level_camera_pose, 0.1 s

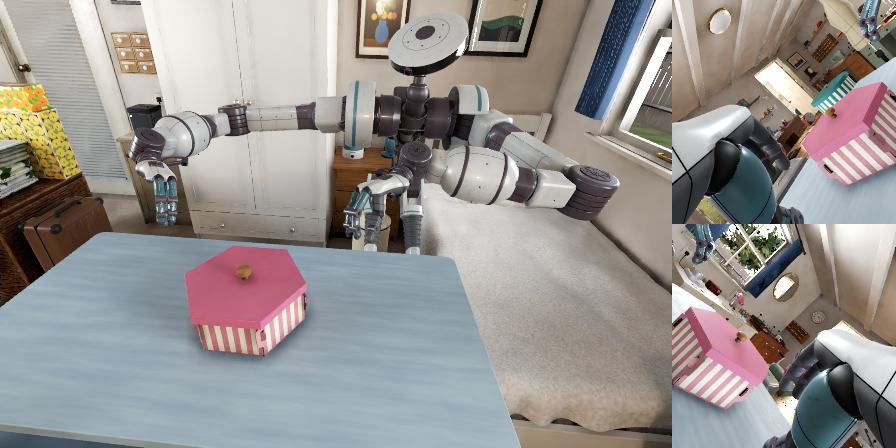R -429 441 740, 12 82 -56, 53 -53 -66, 61, tips 21 17 153, 30 98 155, 6 99 155. L 74 436 685, -23 81 -53, 65 54 54, 50, tips 21 -23 153, 30 -93 155, 5 -93 154. Camera 1461, 1 52 86, 100 -2 0
R393610435512582444553447434061t500500500i500500500m500500500 L519609421477581447565554554050t500500500i500500500m500500500

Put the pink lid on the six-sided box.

done
